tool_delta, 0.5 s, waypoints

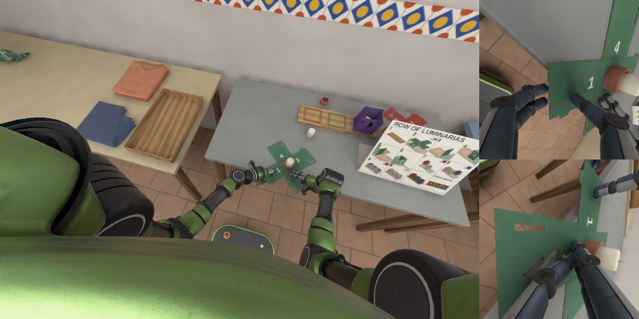R 306 907 342, -47 70 53, -47 -71 52, 0, tips 0 24 140, 12 28 158, -12 28 158. L 149 901 343, 49 85 20, 78 -53 33, 33, tips 0 25 145, 12 -25 146, -12 -24 147. Base. Camera 908, 0 89 45, 100 0 0

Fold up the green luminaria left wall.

R501498504501500500500t500513488i500476496m500477497 L502544476520501498472t500481494i500515496m500515496 B500500500
